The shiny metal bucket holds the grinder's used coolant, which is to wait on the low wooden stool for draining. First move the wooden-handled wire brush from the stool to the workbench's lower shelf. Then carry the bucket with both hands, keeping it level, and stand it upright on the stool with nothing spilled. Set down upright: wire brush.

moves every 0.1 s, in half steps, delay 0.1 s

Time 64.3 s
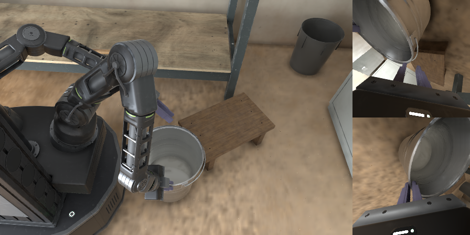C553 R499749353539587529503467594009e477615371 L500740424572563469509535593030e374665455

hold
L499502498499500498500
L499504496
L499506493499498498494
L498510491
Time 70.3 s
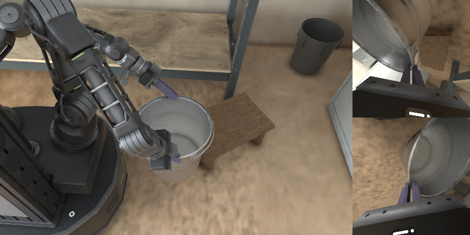C553 R507703358536589529496470595009e432595387 L504703425574564478499534594008e371638447

R555482566509474498500 L525470505495482497500
R560486569509472498500 L527476506495482497500
R562488574509470498500 L531476508495480494500
R560488575507470499500 L531478508495480494500
R557490575508470501500 L531476505495480494500
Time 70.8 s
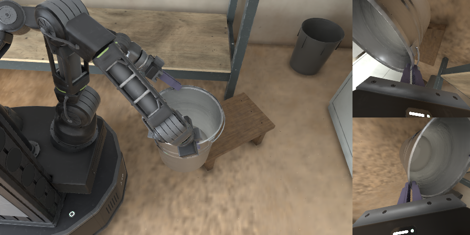C553 R522701369531588535480470593009e440596383 L508702434577564491482534592008e374633441

R554490575508470501500 L530478503495480494500
R553490573508470501500 L531476502495482494500
R552490574507470499500 L531474499496482493500
R549492574507470499500 L531476499496480493500
R547490573508470501500 L531476497496480493500
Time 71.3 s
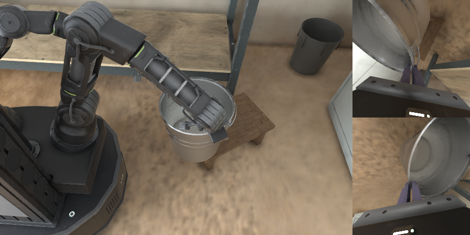C553 R542701384521589541459470586009e458601382 L513702444576564510461533586008e382629428

R546492574508470501500 L531476497496480493500
R543492574508470501500 L533474495495480491500
R540492574508470501500 L534474497495482491500
R540492574508472501500 L536476495498484491500
R536496572508474501500e554538501 L537480494498484491500
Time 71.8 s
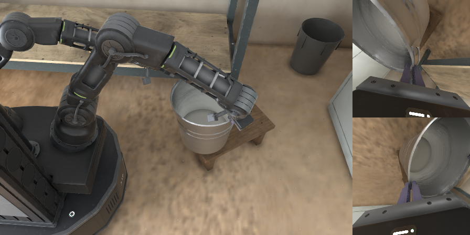C553 R556701396513589544443470577009e470608383 L517702450573564524445533577009e388631419

R532500567507476502500 L540482494496486490500
R524504561507480502500 L540486494496492490500
R515506556508484503500 L537490494496494490500
R507508547508488503500 L536492490
R501510541 L534492487498500489500
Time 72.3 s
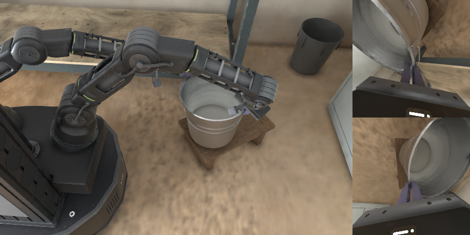C553 R568705408507589545433470568009e482618384 L522706456568564535435533568009e395639414

R496510538508490503500 L529492485
R494508532 L528488481
R488504529 L528488481
R487504527 L525490480
R485504529 L521494479
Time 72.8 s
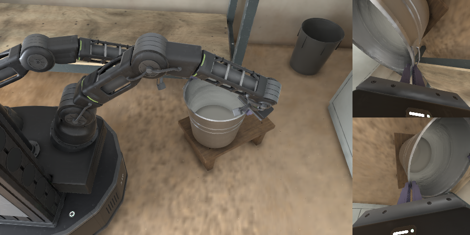C553 R571709411507589546432470567009e486622385 L525711458569563536434533568009e398646415

R484502527 L520496477
R481500527 L518498479
R483500526507492505500 L516498478
R489500518 L505496485
R495500510 L498496491
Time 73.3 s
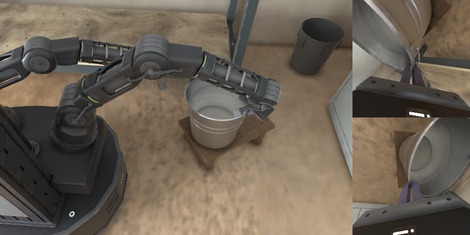C553 R573711411507588546432470567009e487623385 L526711459570562536435534568008e398648415

R494498505 L499496496
L499498498
hold
hold
R497496503 L503498497
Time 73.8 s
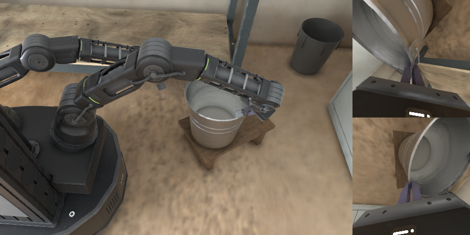C553 R573711412505587548432468566009e489625384 L525711459571561534436536568008e398646416

R500496503 L506498498
R501494504 L506498498
R501492504502496499525 L506498498500500500516
hold
hold
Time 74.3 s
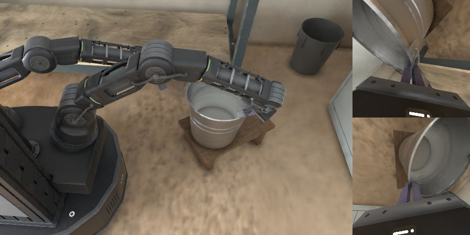C553 R574712412504588548432468566009e490627385 L527711459571562534436536568008e398649416

hold
hold
hold
hold
hold
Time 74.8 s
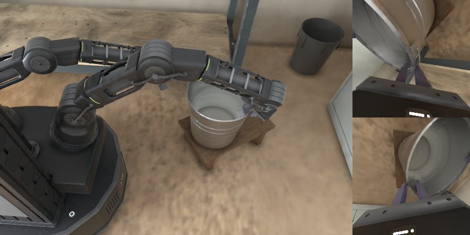C553 R574711412504587548431468564034e490627385 L527711458571561534436536568023e398649416

L497500503
hold
hold
R500490497 L494494502
R500482494 L487484503
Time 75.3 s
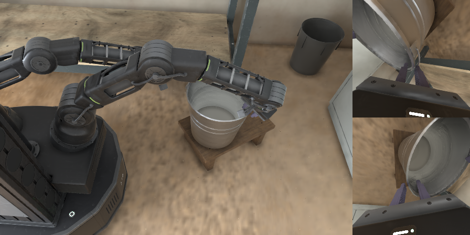C553 R574711412504587549431467564034e490627384 L527711458571561534436536568023e398649416

R503472492499498498500 L479470503
R508462491497498497500 L470458502500500500503
R513458497493496492500 L457450514498496501500
R519460510489494488500 L443450529498494504506e460440519
R525466526483490483500 L432458543497492508500
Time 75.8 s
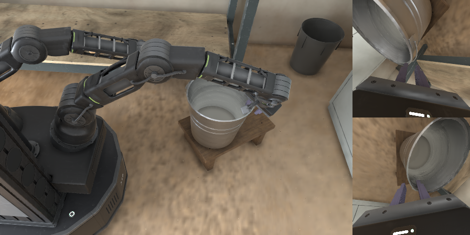C553 R576703411505588546428471563034e489626385 L520703460570562535435536567024e393637416

R530472535479488479500 L423466554495488510505
R532476543477486477500 L417478559495486510500
R531478547478486474500 L411488562494486511503
R526478554478484474500 L409496560494488511500
R521476558479484473497 L407500557494486511503
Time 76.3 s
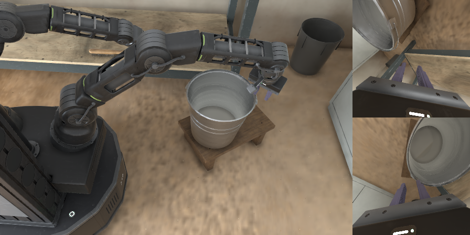C553 R584696421519593530418498557034e487624392 L498695475561569539426533558036e380623422

R517478562479482473500 L406504553492486512500
R511480567480480475500 L403506550492486512500
R505482573482480476500 L402510546492486512500
R499484575482480476495 L401512541492486512505
R490488577482478476500 L400514537491486511500
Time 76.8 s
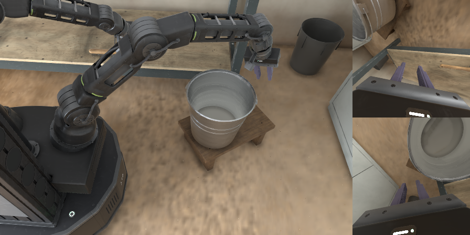C553 R588691439537591517412528539031e483621401 L472697489548577541416529545039e367615428

R483494581483476478497 L397514534491486511503
R475504580483474480500 L396516530491486511500
R466514580481472482497 L393518524491486511500
R456518581481472485500 L394520518491486511500
R448522577483472486497 L396520514489486509505
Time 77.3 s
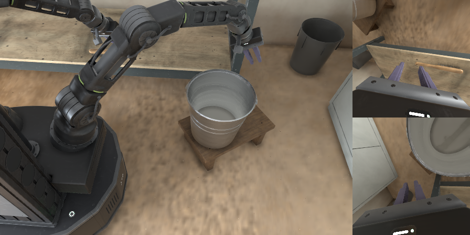C553 R583691462551585512414550510020e477618410 L443701498535585539408523531047e353609430

R441530572481472487500 L393522511488486511500
R435536565479472491496 L393522505488486511503
R429544556478472493500 L394522500488486511500
R426552546476472494497 L394522494488486511500
R424556537476474497500 L393524490488486511500
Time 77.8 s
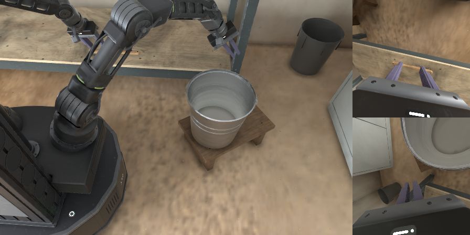C553 R564703483557581511423558473010e470617419 L410709501521592533403517515055e338605430

R423558527476476497500 L396522484488486511504
R422564517473476497500 L408520482488486508500
R426566509470476497497 L420518485490488506500
R429566498470478497500 L444512488492492507500
R433566487470480497495 L467506492495496504500
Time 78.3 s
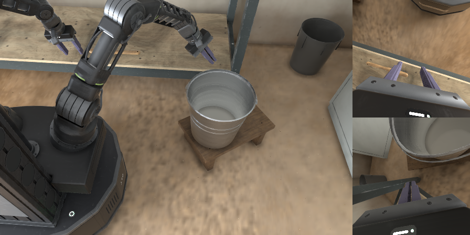C553 R543721489558581503435548442003e464619428 L385715497510596525401510501059e330603428

R438564477469482495500 L482502494
R445564471468484494500
R453560467468484494500
R460558463468486491500
R469554461467488489500
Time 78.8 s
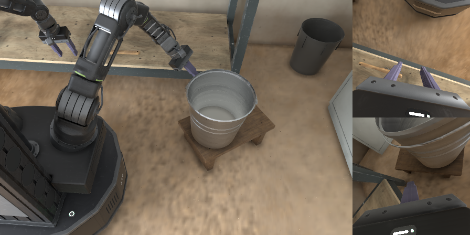C553 R529738483562578490448532421000e459623437 L382715496509597524400509500059e329603427

R474552461468488488500 L500500500
R484550461468488485500
R493550464469490482500
R502552472472492480500
R509556479473494478500
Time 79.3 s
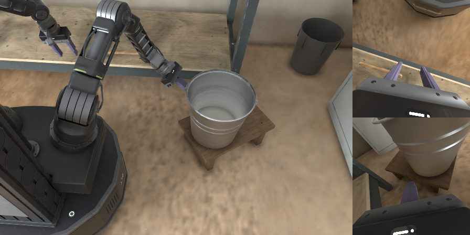C553 R523753472574563476460511409000e452637451 L382715496509597524400509500059e329603427

R514558485477496477500
R519560491482498476500
R519554497489498478500
R515544502493500482500
R513530502495500488500
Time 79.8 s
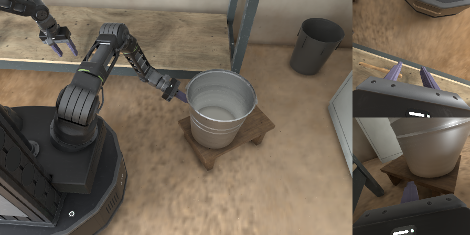C553 R527769469586540468465501406000e447666461 L382715496509597524400509500059e329603427

R506518500499500493500
R503506500
hold
hold
hold
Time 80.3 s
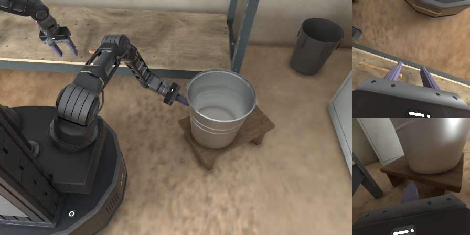C553 R529774469588534467464501407000e446676461 L382715496509597524400509500059e329603427

hold
R503500497
R507500496
R513502494
R521506490
R524508487
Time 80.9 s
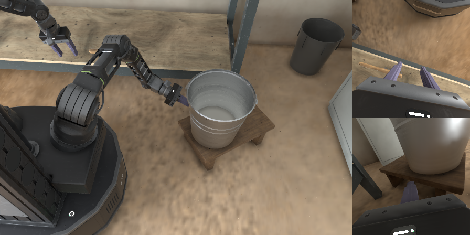C553 R531775468588534467464501407000e447676461 L382715496509597524400509500059e329603427

R524506487e516506494
R519502486e514502495
R517500483e513502497
R514500483
R516500478
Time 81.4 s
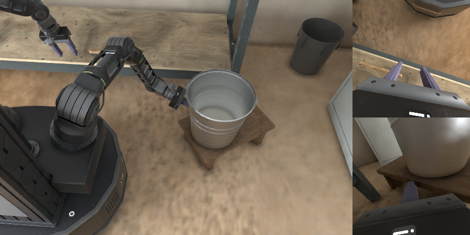C553 R536777465588534467465501406000e451678460 L382715496509597524400509500059e329603427

R522500470
R531500460
R541500446497506500500
R550500435
R553500424497510497500
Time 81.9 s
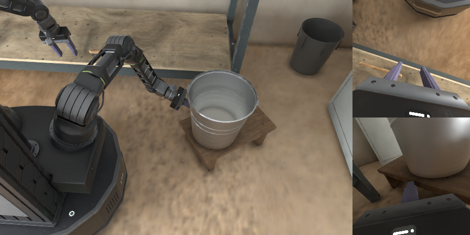C553 R539776463588535469466502406000e452676460 L382715496509597524400509500059e329603427

R557502416497512497500
R498498501500500500510
R497498505500500500505
R497498505
R497498503
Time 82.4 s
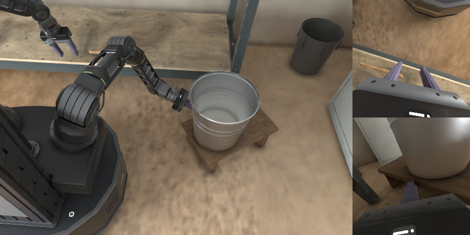C553 R540776462588535469466502406000e452676459 L383715496509597524400509501059e329603427

R497498505
hold
hold
R503498495
R508498488
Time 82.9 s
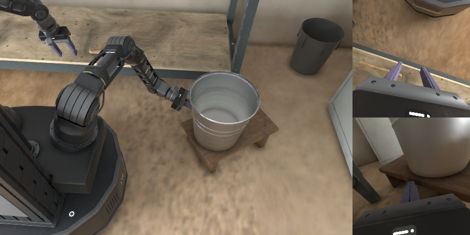C553 R539776463588535469467502406000e451676459 L382715496509597524400509500059e329603427

R510498484
R509498486
R513498481
R516498478
R520498472
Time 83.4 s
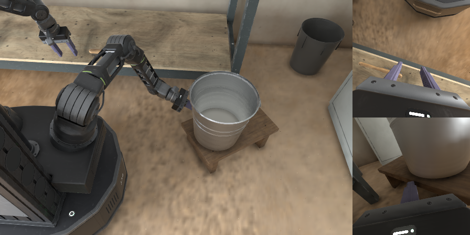C553 R540776462589536470467502406000e452676460 L382715496509597524400509500059e329603427

R525498468
R528498462
R527498464499504498500
R525498465
hold
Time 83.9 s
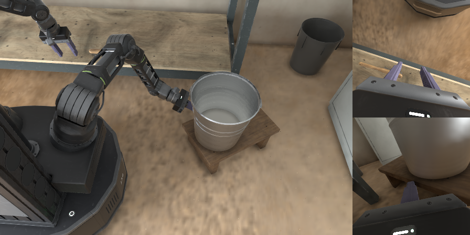C553 R541776460589536471468503405000e452675460 L382715496509597524400509500059e329603427

hold
R517498474
hold
R514498477
hold
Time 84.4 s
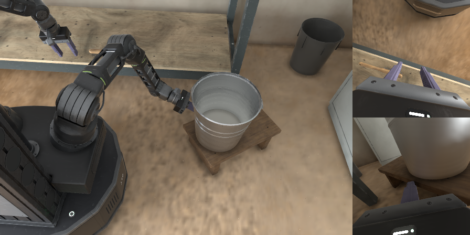C553 R542776459589536471468503405000e452675459 L382715496509597524400509500059e329603427

R516498476
R517498474
R519498470499506498500
R522498465499508498500
R528498459
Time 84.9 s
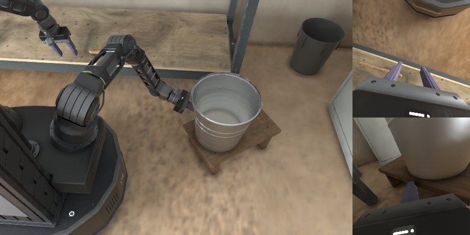C553 R542776459588536471467503405000e452675459 L382715496509597524400509500059e329603427

R530498455496508498500
R533500450496510498500
R536500444
R538500443497510497500
R540500439
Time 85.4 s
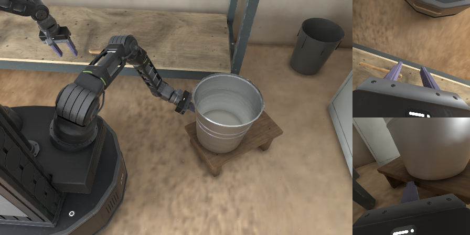C553 R544776456588536468465503406000e454675459 L382715496509597524400509500059e329603427

R541500438496510498500
R541500438496512498500
R540500436
R539500435497512500500
R541500435
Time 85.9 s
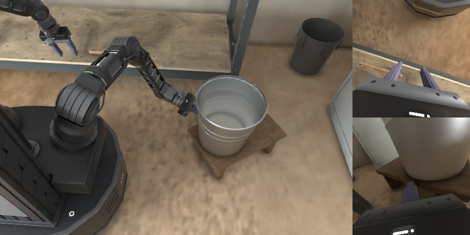C553 R547776452587536465462502407000e456676458 L382715496509597524400509500059e329603427

R498500501500500500500
hold
R500498500 L502498499
R501496502 L497498500
R498496504
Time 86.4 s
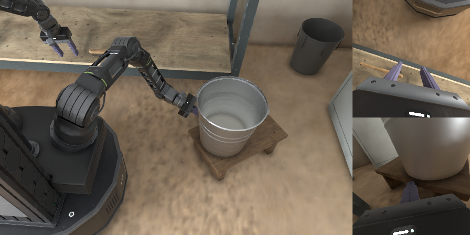C553 R548776452587536466462502407000e456676457 L383715496509597524400509500059e329603427

hold
R497498505 L500500500
R495498510
R494498511
R494498511496498501508 L502498499
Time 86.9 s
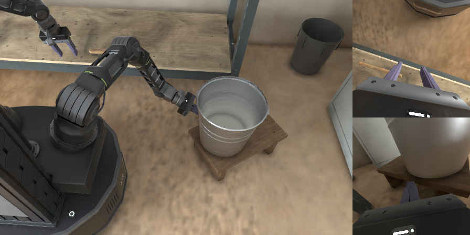C553 R546776454587536465462502407000e456676458 L382715496509597524400509500059e329603427

R495498507466486513500
R497498503431472528513
R500498500414464535500
R501498502410462536510
R500498500410462536500
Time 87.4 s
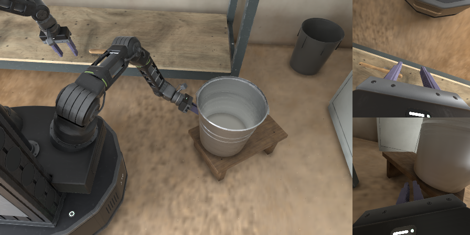C553 R546776455587536465488448416017e457676458 L382715496509597524400509500059e329603428

R500498500414464535500
R502496496439482524500
R503492492466500513500
R505490488475510508500
R508488485477514507500
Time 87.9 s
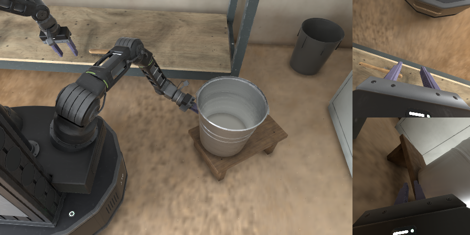C553 R546775454584535459517410459020e459676456 L382715496509597524400509500059e329603428

R507492483486510505500
R505494488494504502500
R503496492
hold
hold
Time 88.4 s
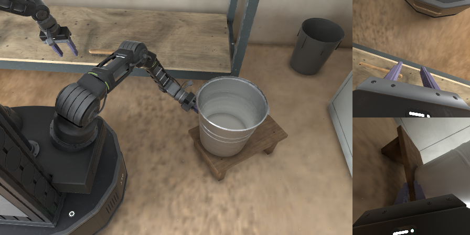C553 R548775451580533450518407467020e463679454 L382715496509597524400509500059e329603427

hold
R502498499
R502498496
R505496490
R509494486
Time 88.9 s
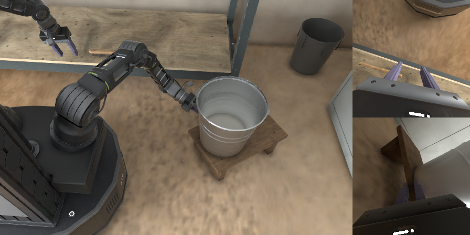C553 R548775450580533451518407467020e463679454 L382715496509597524400509500059e329603427

R514494483
R517494477499502498500
R518494471 L499498498
R519494467
R523494459 L502498499
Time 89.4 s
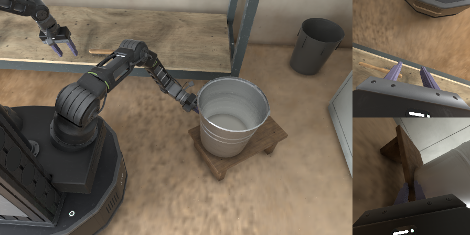C553 R549774449581535452519408466020e463677454 L382715496509597524400509500059e329603427

R523494456
R524496455
R525496452
R525496452
R525496452495506497500
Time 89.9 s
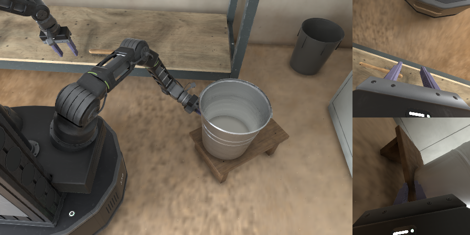C553 R551774447580536453520409464022e464676454 L382715496509597524400509500059e329603427

R525496452
R526494451
R525494452
R525494452
R525496452
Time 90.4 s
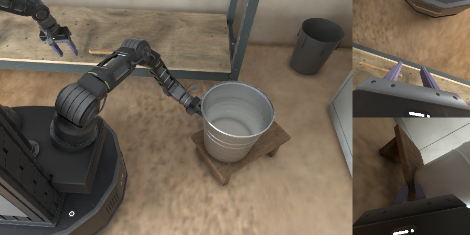C553 R554774444580536452520409464022e466675453 L382715496509597524400509500059e329603427

R526496451
R526496451
R528494449492506497500
R528494449
R528494449
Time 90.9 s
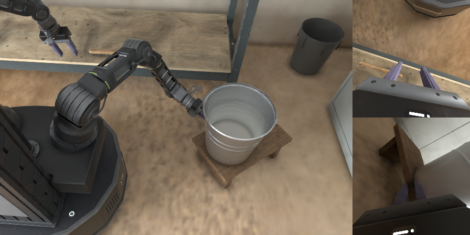C553 R556774441580537452520409464022e467675452 L382715496509597524400509500059e329603427

R526494448
R528494447
R528494447492506494500
R529494448
R528494449
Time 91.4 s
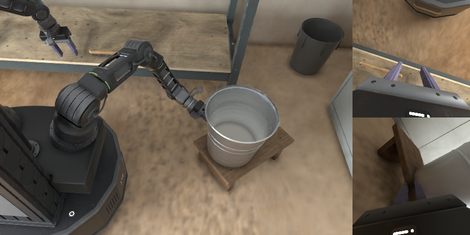C553 R558774438579536451519409464023e468675452 L382715496509597524400509500059e329603427

R526492451
R528492449
R528494447
R528494447493506495500
R528494447
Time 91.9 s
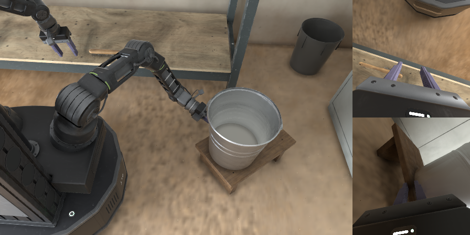C553 R560774435579536451519409464022e469675451 L382715496509597524400509500059e329603427

R529492448
R528494449
R528492447490504495507
R528492447
R529492448
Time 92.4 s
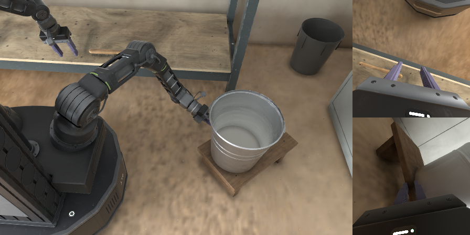C553 R562775432579537450520409464022e471675450 L382715496509597524400509500059e329603427

R526492451493504495500
R525492452
hold
R521494460
hold
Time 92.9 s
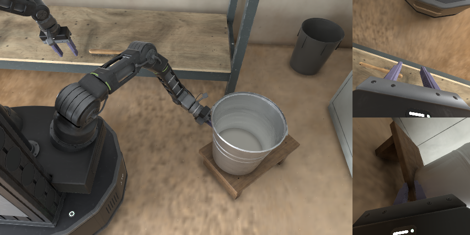C553 R563774429578536450519409464022e472675449 L382715496509597524400509500059e329603427

hold
R515494468
hold
hold
hold
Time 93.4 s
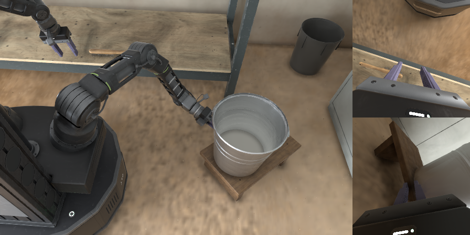C553 R564774428579535449518408465021e472676449 L382715496509597524400509500059e329603427

hold
R512496477
R513496475
R516496473
R521496469
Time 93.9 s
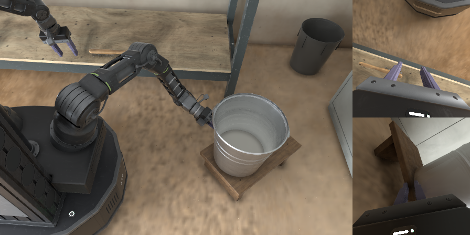C553 R564774428578535449518408465021e472676449 L382715496509597524400509500059e329603427

R524496463
R524494461496504495500
R527494458 L499498498
R529494457
R529492454
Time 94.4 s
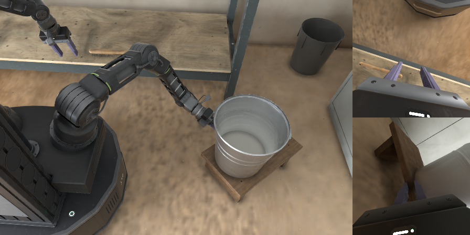C553 R567775426578536449519409464022e473676448 L382715496509597524400509500059e329603427

R529492451
R530492450
R532492448
R532490446e523516480
R532490446
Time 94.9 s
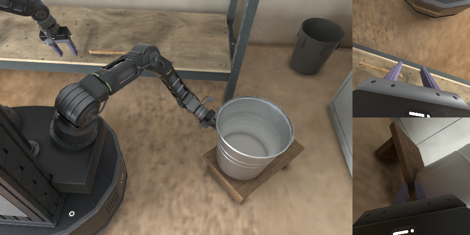C553 R569775424578537450519409463023e476676446 L382715496509597524400509500059e329603427

R532490443
R532490443
R534490444
R534490444
R532490446
